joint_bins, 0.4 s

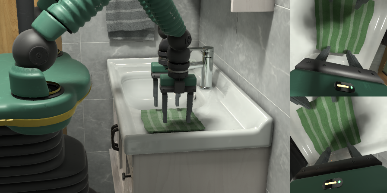R joints -12 45 16 99 -18 39 -45, 478 -8 828, 0 0 -100, 99 -13 0, 64. L joints 1 40 10 108 -11 33 -81, 480 144 827, 0 0 -100, -99 13 0, 64. Torso joints 612. Base. Camera 134 -1317 1376, 17 93 -33, 98 -18 1

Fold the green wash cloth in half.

126 138 125 127 126 119 132 148 125 139 125 127 123 118 129 148 128 128 128 128
